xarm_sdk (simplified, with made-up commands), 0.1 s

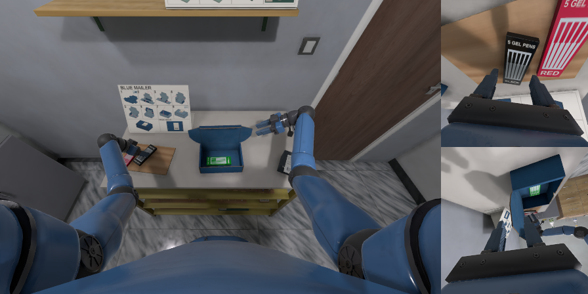R 653 -200 1000, 10 81 -58, -99 12 -1, 39. L 610 456 857, 36 -22 -91, 53 85 0, 67. Base. Head 0 55. Camera 102 0 1628, 57 0 -82, 0 -100 0
right.set_servo_cartesian([653.3, -199.8, 1000.4, -178.9, 54.3, -96.1])
right.set_gripper_position(353)
left.set_servo_cartesian([609.6, 455.8, 856.8, 179.9, 24.9, 148.0])
left.set_gripper_position(608)
base.move(0.0, 0.0, 0.0)
head.move(0.0, 55.0)

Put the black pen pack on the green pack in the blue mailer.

right.set_servo_cartesian([653.4, -199.7, 1000.4, -178.9, 54.3, -96.1])
left.set_servo_cartesian([608.9, 455.8, 838.4, 179.9, 24.9, 147.9])
base.move(-0.1, 0.0, 0.0)
head.move(0.1, 55.0)
